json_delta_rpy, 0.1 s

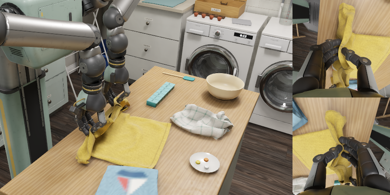R 412 -194 91, -5 1 -100, -100 -3 5, 0, tips 0 -6 143, 23 4 145, 0 12 148, -23 5 145. L 377 15 84, 0 0 -100, 97 23 0, 1, tips 0 9 143, 23 -9 145, 0 -11 146, -23 -8 146. Base. Camera 926 -889 708, -37 79 -50, 89 45 6

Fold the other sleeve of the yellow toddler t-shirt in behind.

{"right": {"position": {"x": -4.5, "y": -1.4, "z": 0.2}, "rotation": {"roll": -0.1, "pitch": -0.4, "yaw": 1.0}}, "left": {"position": {"x": -5.1, "y": -0.1, "z": -0.6}, "rotation": {"roll": 0.0, "pitch": 0.1, "yaw": -0.5}, "grip": 0.00}}
